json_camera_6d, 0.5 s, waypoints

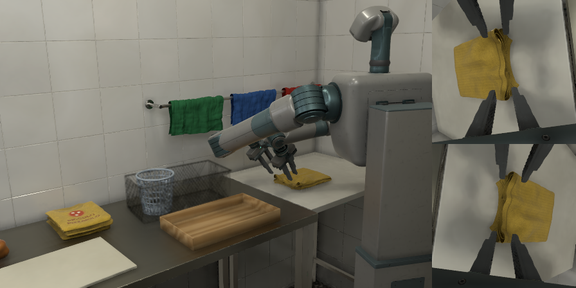R 364 148 2023, 38 67 64, 65 -69 33, 30. L 286 123 2126, 55 72 42, -65 69 -33, 32. Base. Camera 710, -2 -97 -24
{"right": {"position": [0.364, 0.148, 2.023], "rotation": [-0.658, -0.289, 0.695, 0.648, -0.687, 0.327], "gripper": 0.030}, "left": {"position": [0.286, 0.123, 2.126], "rotation": [0.525, 0.092, -0.846, -0.649, 0.686, -0.329], "gripper": 0.032}, "base": [0.000, 0.000, 0.000]}

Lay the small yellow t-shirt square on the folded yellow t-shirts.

{"right": {"position": [0.354, 0.125, 2.006], "rotation": [-0.631, -0.309, 0.711, 0.746, -0.492, 0.449], "gripper": 0.034}, "left": {"position": [0.273, 0.099, 2.114], "rotation": [0.546, 0.074, -0.834, -0.748, 0.492, -0.446], "gripper": 0.036}, "base": [0.000, 0.000, 0.001]}
